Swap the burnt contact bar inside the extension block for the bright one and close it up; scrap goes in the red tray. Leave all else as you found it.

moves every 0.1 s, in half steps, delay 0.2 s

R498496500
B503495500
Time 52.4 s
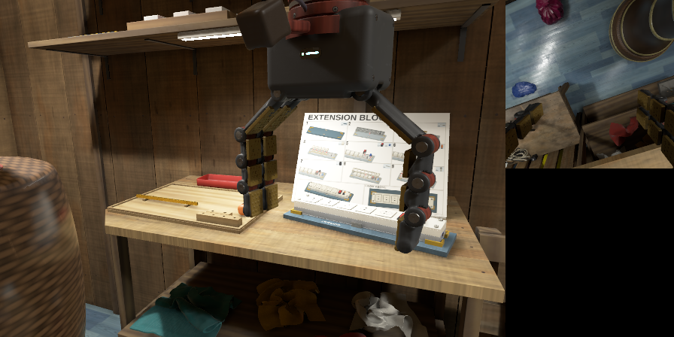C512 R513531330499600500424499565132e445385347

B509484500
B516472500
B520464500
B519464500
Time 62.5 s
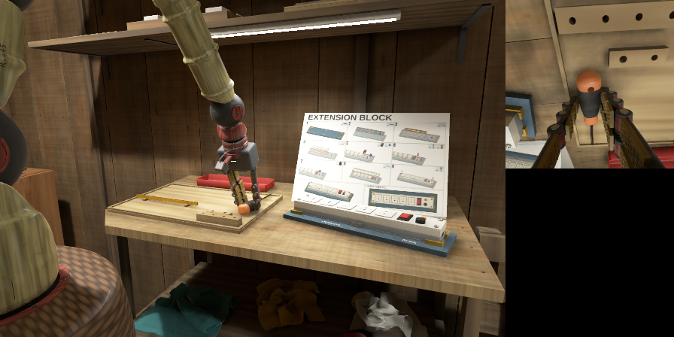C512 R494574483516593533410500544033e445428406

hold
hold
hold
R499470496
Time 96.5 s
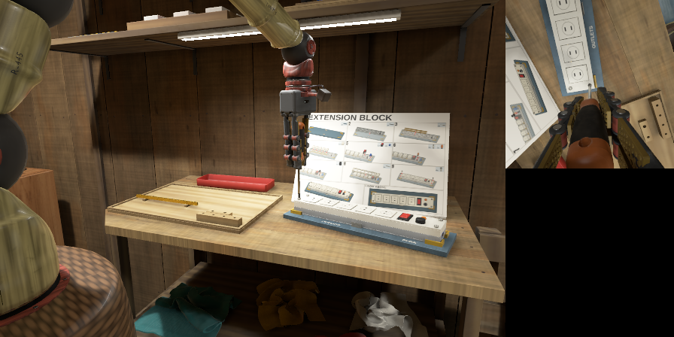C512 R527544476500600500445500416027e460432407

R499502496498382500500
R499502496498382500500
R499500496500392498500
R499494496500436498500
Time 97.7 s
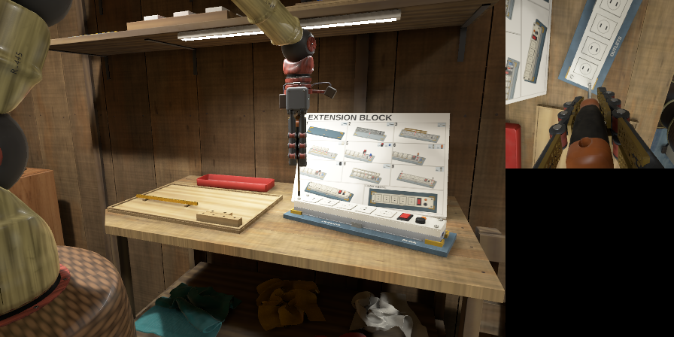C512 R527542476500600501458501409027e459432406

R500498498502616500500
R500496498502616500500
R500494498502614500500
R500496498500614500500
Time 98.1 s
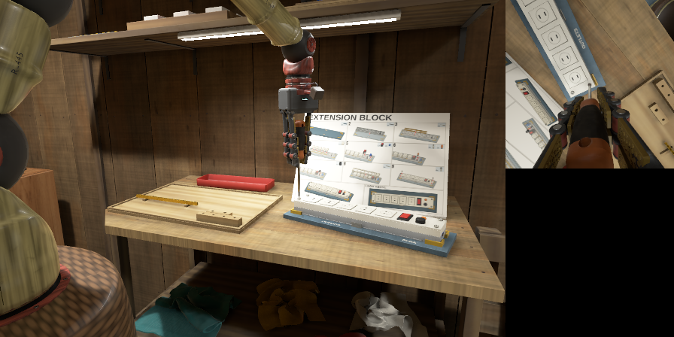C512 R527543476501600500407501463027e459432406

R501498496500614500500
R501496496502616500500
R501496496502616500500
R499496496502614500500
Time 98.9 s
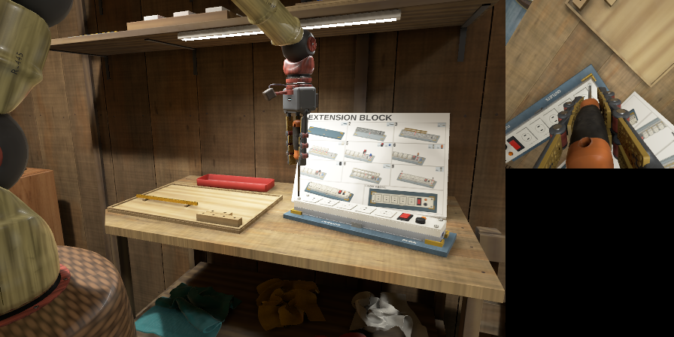C512 R528542476501600500478500597027e459432406

R499496496502614500500
R499496496502614500500
R499496496500608500500
R498496498500568500500
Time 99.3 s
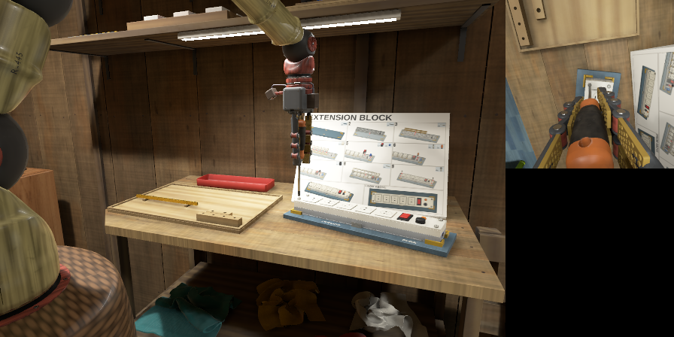C512 R528543476501600500568499574027e459432406

hold
hold
R498496498500500500500
hold
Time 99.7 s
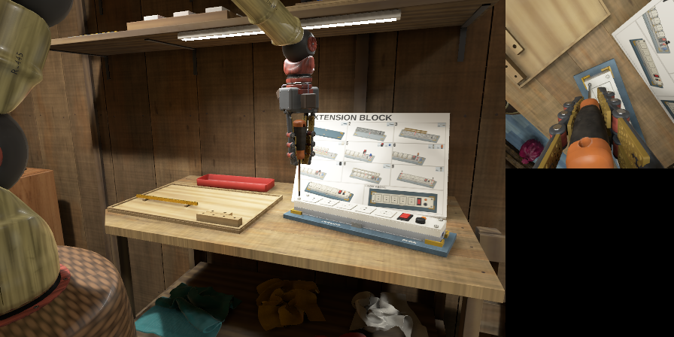C512 R528543476501600500587500550027e459432406

R498498498
R499506496
R499512496500494500500
R501508496500454500500
R500502498500408500500
R500502498500386500500
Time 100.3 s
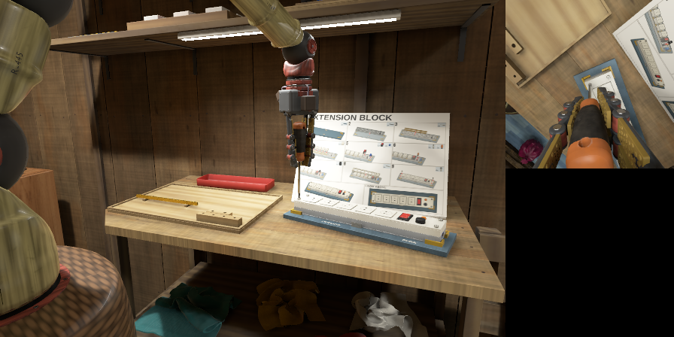C512 R528544476501600500583500555027e460432406

R500502500498382500500
R500502500498384500500
R500502500498384500500
R500502500500382500500
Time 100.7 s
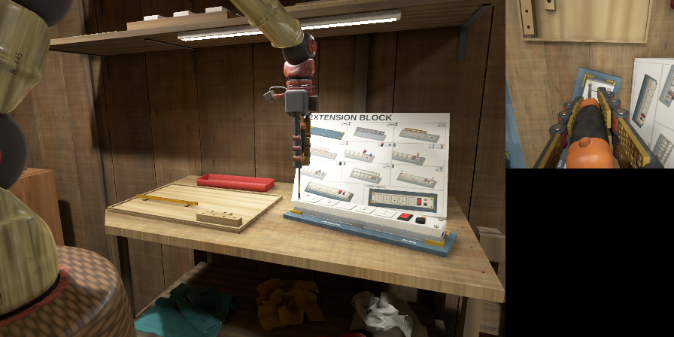C512 R528544476501600500526500596027e460432407

R498502500500382500500
R498502500500382500500
R496502499498382500500
R496502499498384500500
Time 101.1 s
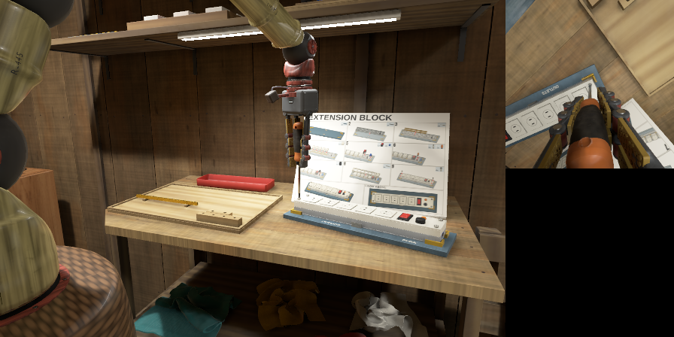C512 R528544476501600500435500576027e460433407

R496502499500384500500
R497502497500382500500
R497502497500382500500
R497502497498382500500
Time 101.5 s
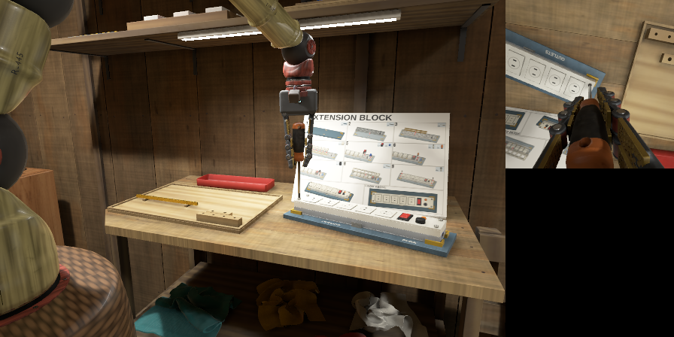C512 R528544477501600500400501499027e460432407

R497502497498382500500
R497502497498382500500
R497502495500384500500
R497502495500384500500
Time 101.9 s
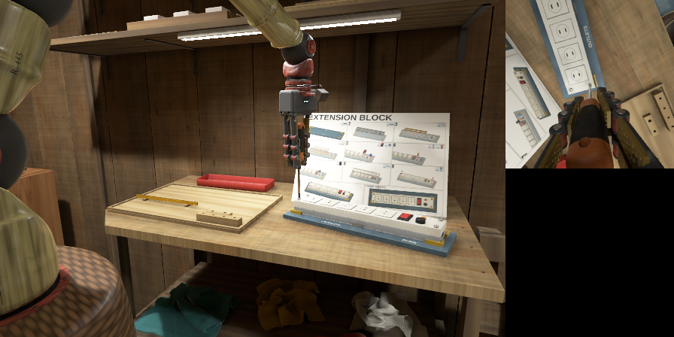C512 R527544477501600500437500423027e460432407

R497502495500382500500
R497502495498382500500
R499500496498392500500
R499492496500436500500
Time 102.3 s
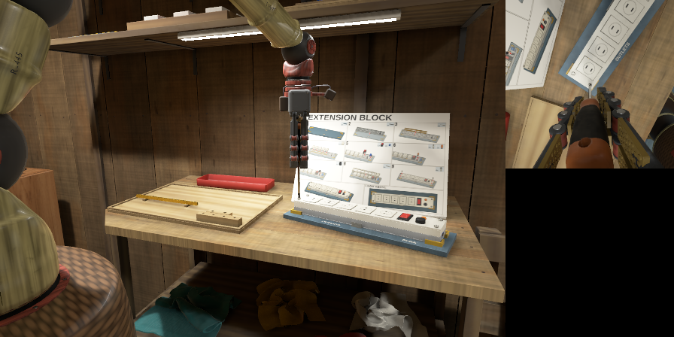C512 R527544476500600500518500402027e459432407

R499486496502490500500
R498484498502548500500
R498488500500592500500
R498496500500610500500
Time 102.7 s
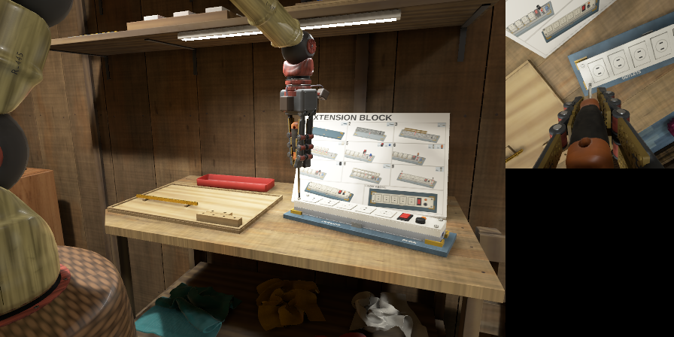C512 R527543476500600500547500412027e459431406

R500498500500614500500
R500496500502614500500
R500496500502614500500
R500496498500616500500
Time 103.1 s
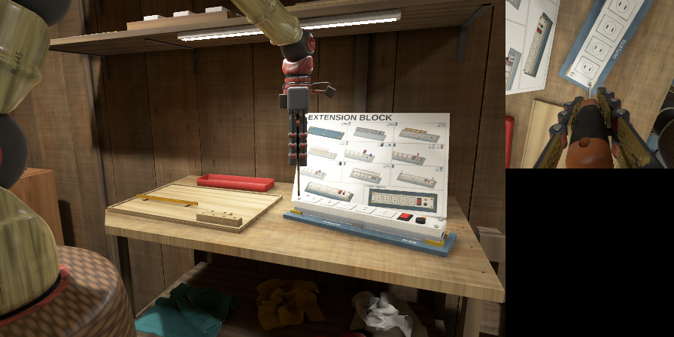C512 R527542476500600500468500405027e459432406

R500496498500616500500
R502496500502614500500
R502496498502614500500
R503496497502614500500
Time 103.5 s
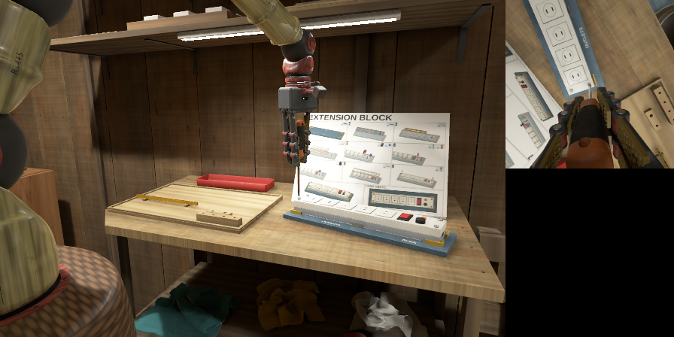C512 R527542476501600500412500453027e459432406

R501496496500614500500
R501496496500616500500
R501498496502616500500
R501498496502614500500
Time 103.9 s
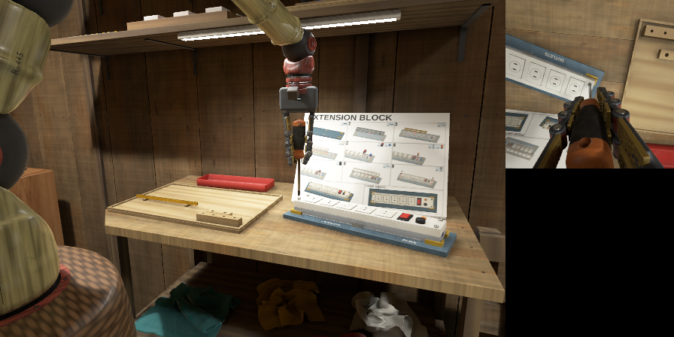C512 R528542476501600500411501546027e459432407

R499496496502614500500
R499494496502616500500
R499496494502616500500
R499496494500614500500
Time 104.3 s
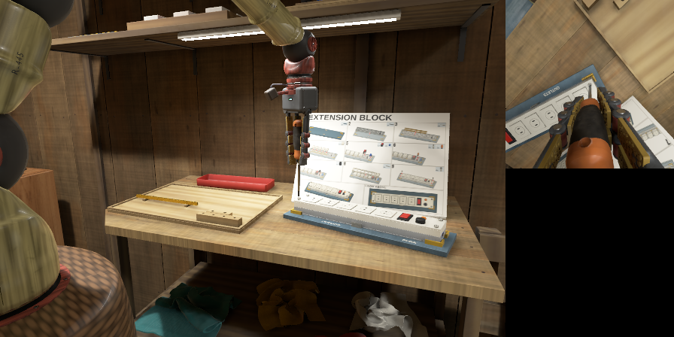C512 R528542476501600500477500597027e459432406

R499496496500614500500
R498496498502616500500
R497498497502608500500
R497496495502566500500
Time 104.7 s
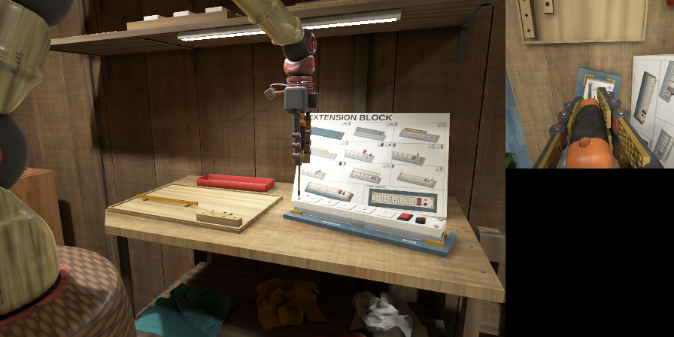C512 R528542476501600499559500580027e459432406

R498496498500524500500
hold
hold
R498506498
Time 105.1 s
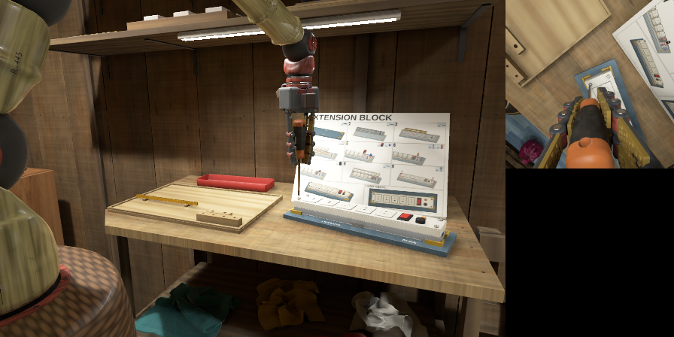C512 R528542475500600500587500550027e459432406

R499512496500492500500
R501508496500452500500
R500502498500408500500
R500502498500388500500
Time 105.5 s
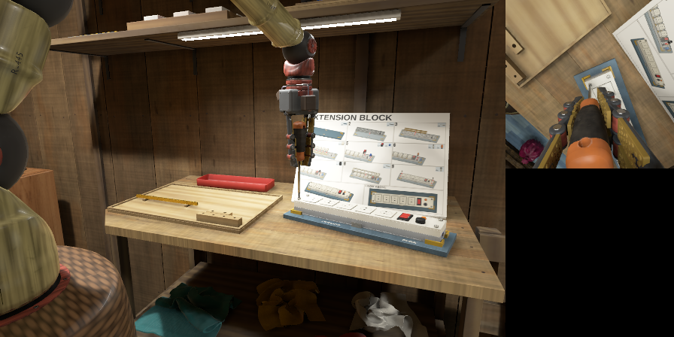C512 R528544475501600500583500556027e460432406

R500502500498384500500
R500502500498382500500
R500502500498382500500
R500502500500382502500
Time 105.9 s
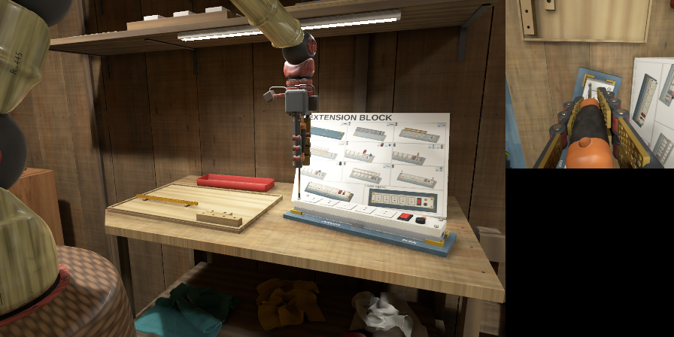C512 R528544476501600500516500599027e460433407

R500502500500382502500
R498502500500384500500
R496502499500384500500
R496502499500382500500
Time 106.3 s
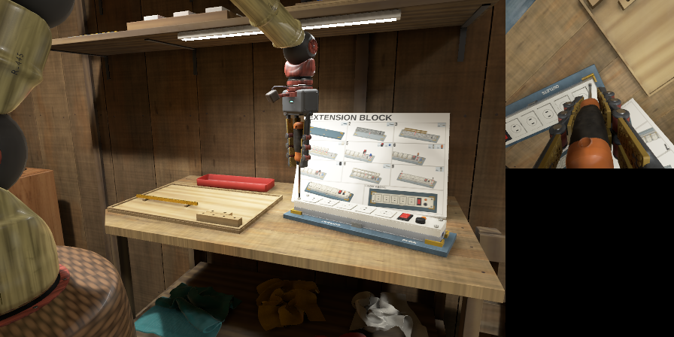C512 R528544476500600500443500582027e460433407

R496502499498382500500
R496502499498382500500
R497502497500382500500
R497502497500384500500
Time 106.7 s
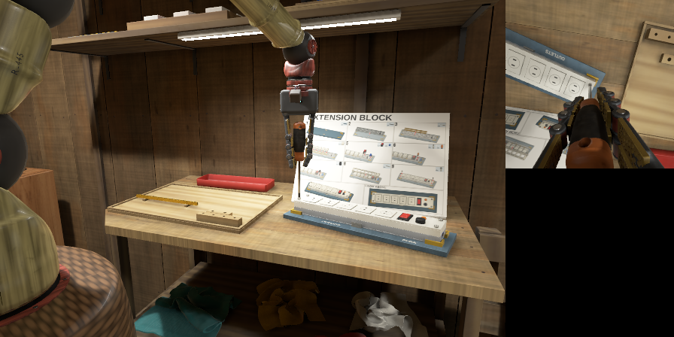C512 R528544477501600500400501499027e460433407

R497502497500384500500
R497502497498382500500
R497502495500382498500
R497502495500382498500
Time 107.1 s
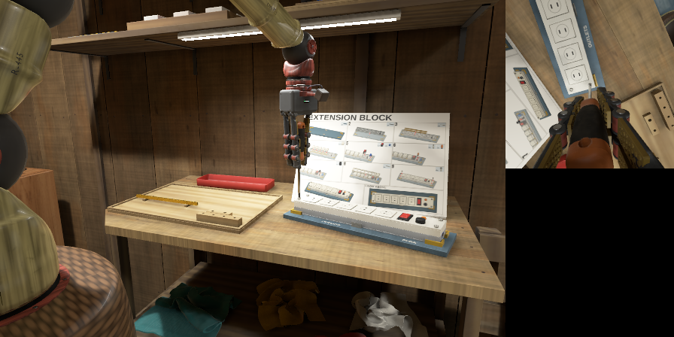C512 R527544477500600500436500423027e460433407

R497502495500382500500
R499502496498382500500
R499500496500392500500
R499492496500436500500
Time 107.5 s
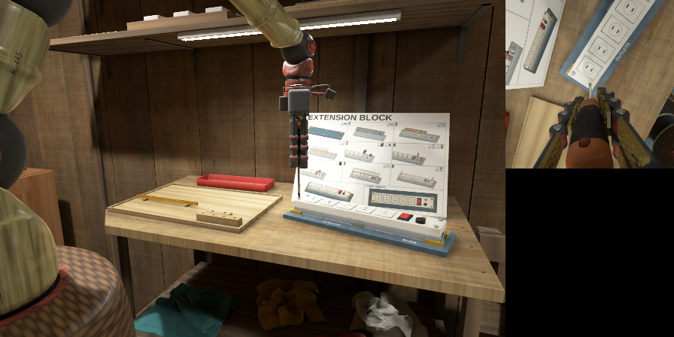C512 R527544476500600500519500402027e460433407

R498486498500490498500
R498484498502544498500
R498488500502584500500
R498494500502602500500
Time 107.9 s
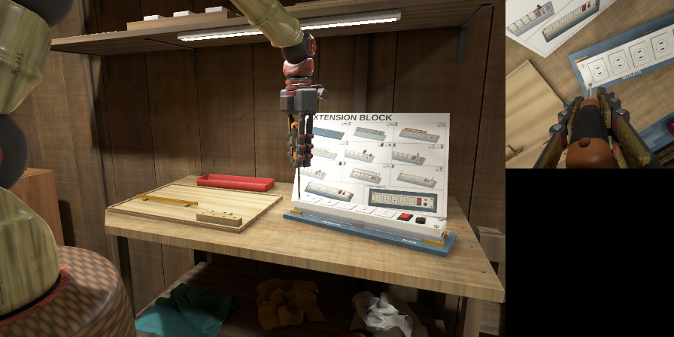C512 R527543476500600500548500412027e459431406

R500498500500606500500
R500498500500606500500
R502496500502606500500
R502496498502606500500
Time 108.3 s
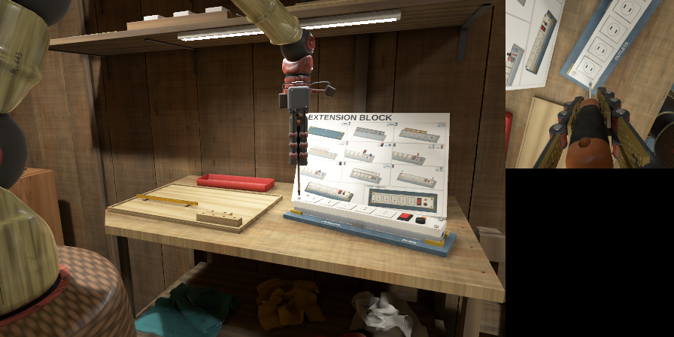C512 R527542476501600500475500403027e459432406

R501496496502606500500
R500496498500604500500
R502496498500604500500
R503498497502606500500
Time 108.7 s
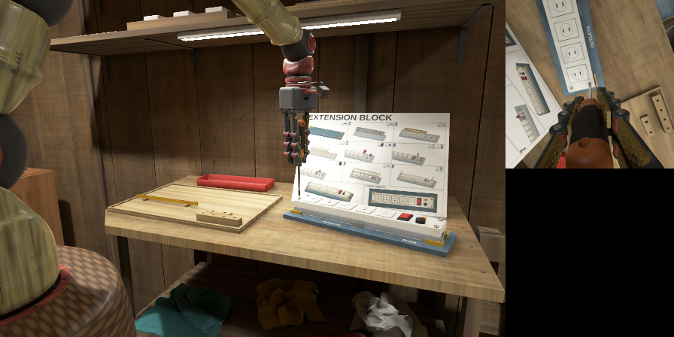C512 R527542477501600500413501450027e459432406

R503498497502606500500
R501496496502606500500
R501496496502606500500
R499496496502606500500
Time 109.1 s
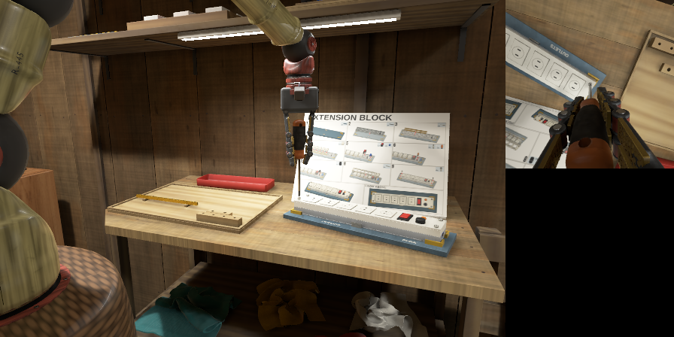C512 R528542477501600500404501527027e459432406

R499496494500598502500
R501496496500562502500
R500496498
hold
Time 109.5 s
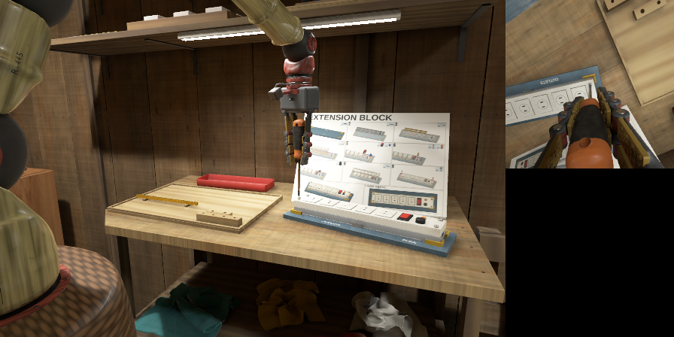C512 R528542476500600500447501585027e460432406

R498496498500500498500
hold
hold
R500504498
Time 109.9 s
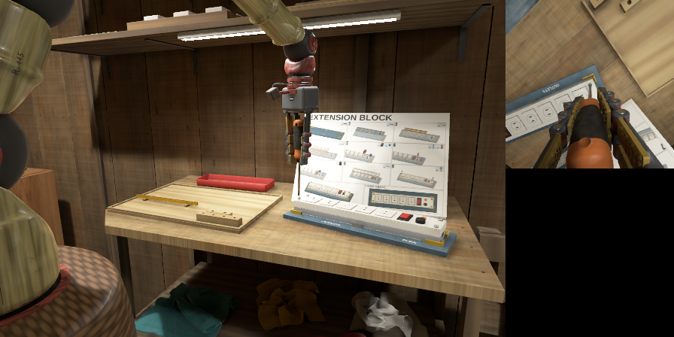C512 R528542476501600500450501587027e459432406

R501512496500492500500
R500510498500452500500
R498502498500410500500
R498502500500390500500
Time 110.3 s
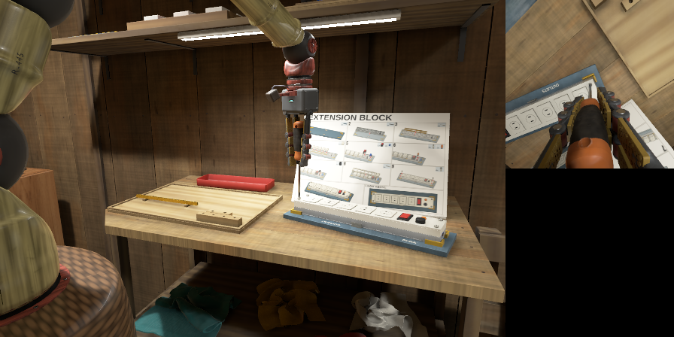C512 R528544476501600500444500583027e460433407

R496502499498384500500
R496502499498382500500
R496502499498384500500
R497502497498384500500
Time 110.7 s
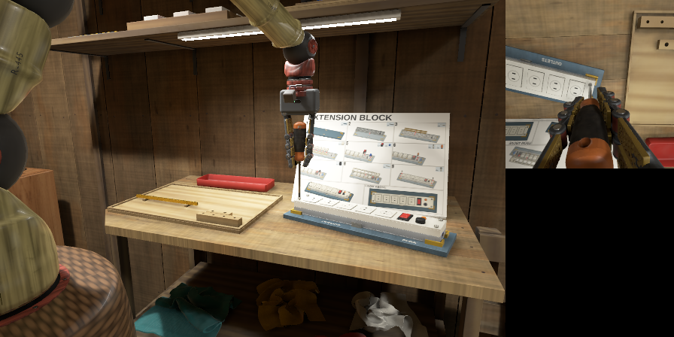C512 R528544477501600500404501527027e460433407

R495502497500384500500
R495502497500384500500
R495502495498384500500
R497502495498384500500
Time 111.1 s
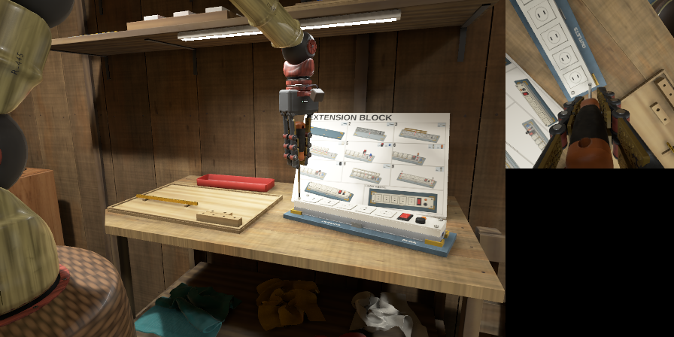C512 R528544477500600500417501444027e460433407

R497502495500390500500
R497502495500430500500
hold
hold
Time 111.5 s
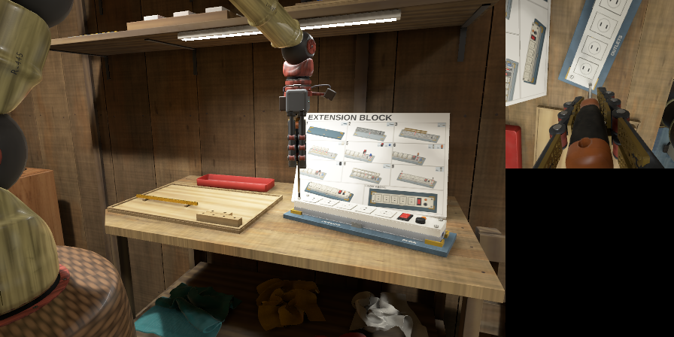C512 R527544476500600500486500401027e460433407

hold
R498494498
R498488498
R498486498
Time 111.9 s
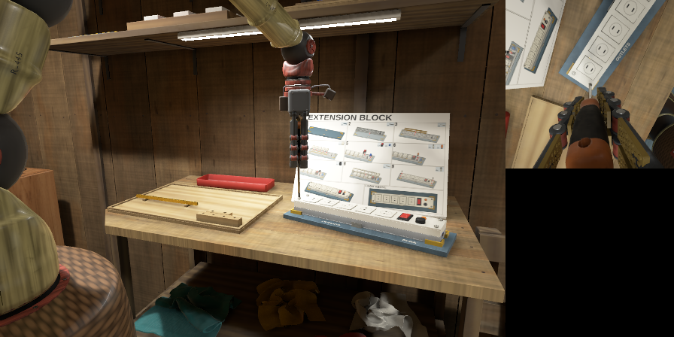C512 R527544476500600500497500400027e459432407

R498488498500506500500
R500492498502536500500
R504496501502572500500
R507498504504596501500
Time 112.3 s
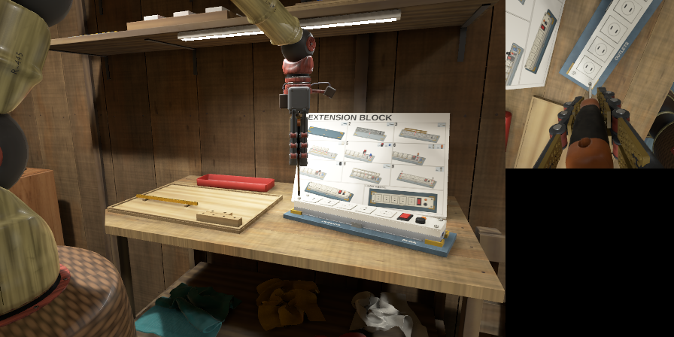C512 R527542477500600501486501401027e459432406

R507498504503608503500
R508498502503612503500
R508498502503612503500
R508496502503612503500
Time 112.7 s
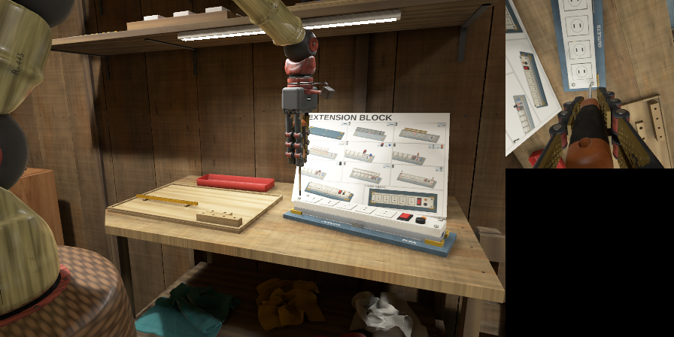C512 R529543478500600502420501439027e460432406

R506496501503614503500
R506498501503614503500
R506498501503612503500
R506496501503612503500
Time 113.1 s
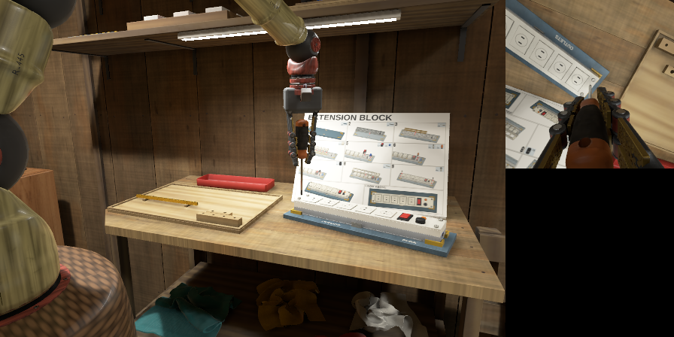C512 R530543479501600504402500520027e461433406

R504496501503614505500
R502496500503614505500
R502496498503614505500
R502496498505612503500
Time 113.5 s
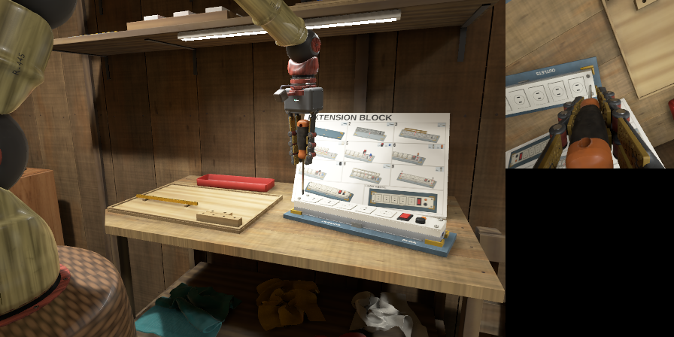C512 R531543479502600505441497581027e461433407

R502496500505612503500
R500494500505614505500
R500494500505614505500
R500496502507614504500
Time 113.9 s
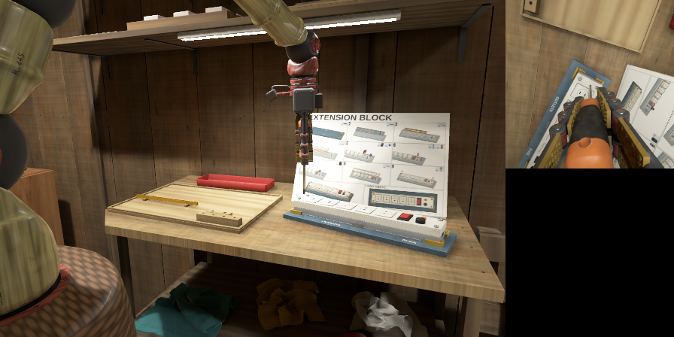C512 R532543480503600505522494597027e461433407

R500496502507612504500
R498496502507612506500
R498496502509614506500
R497496503509614506500
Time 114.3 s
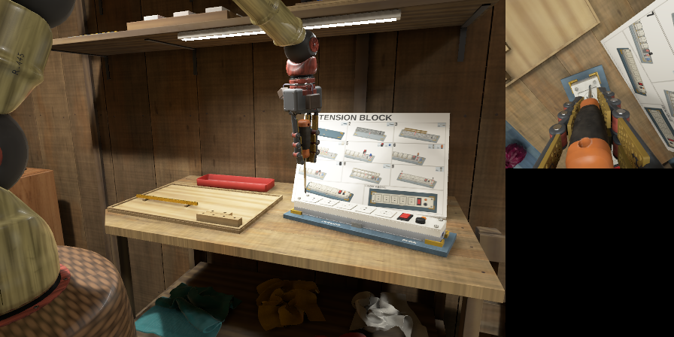C512 R532543480505600506592493538027e460432407

R499496504509610506500
R500498502507592504500
R500500502505572503500
R498500500503540503500
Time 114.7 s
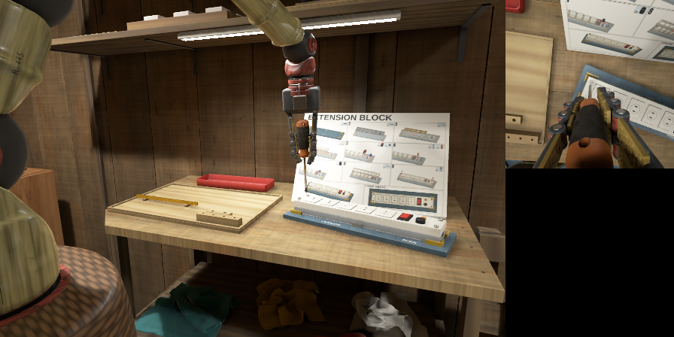C512 R532543482507600507592497460027e459432407

R498498500502514500500
R498496498
hold
hold
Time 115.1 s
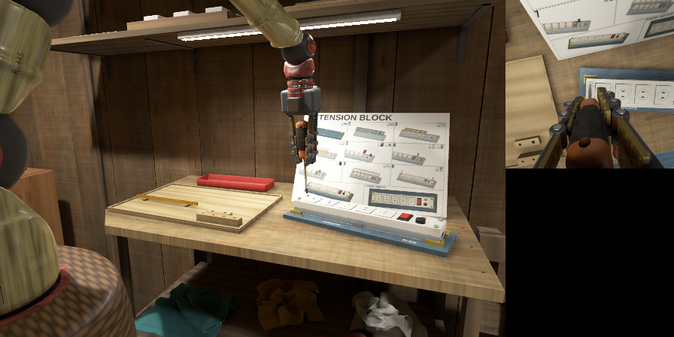C512 R532543482507599508583498444027e459432407

hold
R502498500
R504502501
R502506500
R500508500500492500500
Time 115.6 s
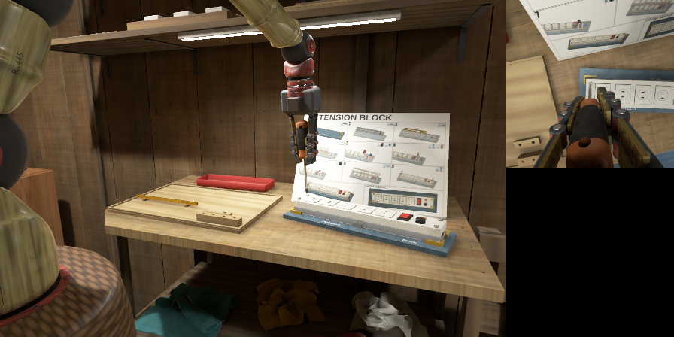C512 R532544482507599508583498444027e460433407

R500502498497454497500
R501500496493412492500
R503500497492392492500
R503500497492388492500
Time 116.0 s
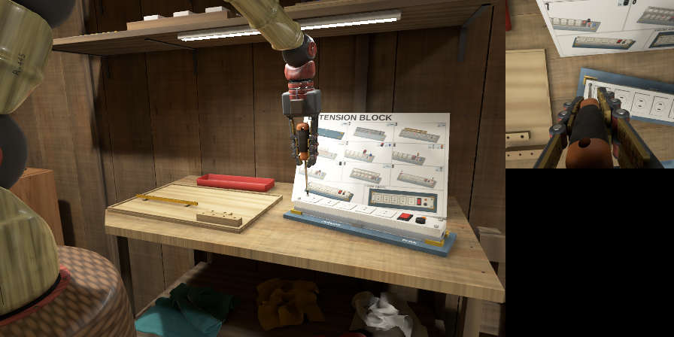C512 R533545482507599507597495475027e460433408

R503500497492388492500
R502500498492388490500
R502502498492390490500
R502502500492390492500
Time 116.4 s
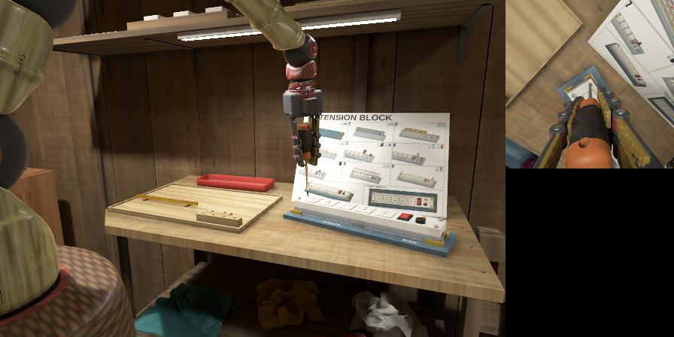C512 R533545482507599507582490556027e461434408

R502500500492388492500
R502502500492386492500
R500502500492388492500
R500502500492388490500
